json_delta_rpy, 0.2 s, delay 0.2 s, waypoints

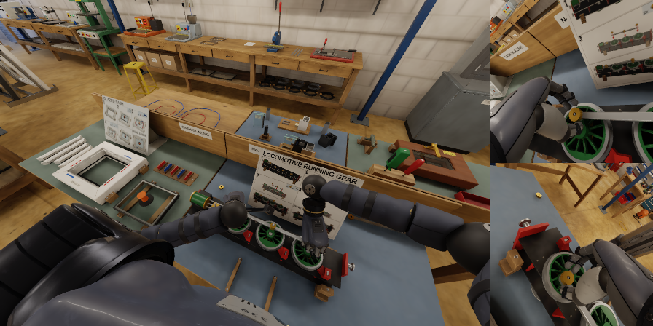R 384 -94 160, 0 0 -100, -86 -50 0, 29, tips 15 25 125, 24 69 126, 6 69 125, -10 40 66, -21 39 60. L 377 188 158, 0 0 -100, -86 -51 0, 29, tips 15 -25 125, 24 -69 126, 6 -69 125, -10 -40 66, -21 -39 59. Base. Camera 121 36 771, 60 30 -74, 45 -89 0

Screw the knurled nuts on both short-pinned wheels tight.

{"right": {"position": {"x": 0.0, "y": -0.4, "z": -1.0}, "rotation": {"roll": 0.0, "pitch": 0.0, "yaw": -0.2}, "grip": 0.05, "thumb": {"thumb_x": 1.4, "thumb_y": 14.2, "thumb_z": -3.8}, "index": {"index_x": -1.0, "index_y": -9.3, "index_z": -1.9}, "middle": {"middle_x": 0.0, "middle_y": -7.8, "middle_z": -2.0}, "ring": {"ring_x": 0.0, "ring_y": 1.0, "ring_z": -2.0}, "little": {"little_x": 0.0, "little_y": 1.0, "little_z": -2.0}}, "left": {"position": {"x": 0.4, "y": 0.0, "z": 0.0}, "rotation": {"roll": 0.0, "pitch": 0.0, "yaw": -0.1}, "grip": 0.06, "thumb": {"thumb_x": 0.0, "thumb_y": -6.4, "thumb_z": -0.1}, "index": {"index_x": 0.0, "index_y": 6.4, "index_z": 0.0}, "middle": {"middle_x": 0.0, "middle_y": 5.8, "middle_z": 0.0}, "ring": {"ring_x": -0.1, "ring_y": -0.9, "ring_z": -0.7}, "little": {"little_x": -0.3, "little_y": -0.6, "little_z": -1.2}}, "base": {"forward": 0.0, "left": 0.0, "turn_left": -0.1}}
